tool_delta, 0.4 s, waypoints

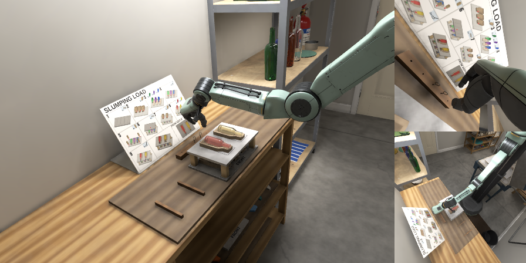R -53 588 1087, 28 88 38, -80 0 59, 21, tips 20 28 149, 20 84 150, 8 52 89, -13 49 79. Base. Camera 697, -5 50 86, 100 10 0

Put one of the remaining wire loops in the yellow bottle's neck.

R503500507500500501500t500500500i500500500m500500500r500500500 B500500500
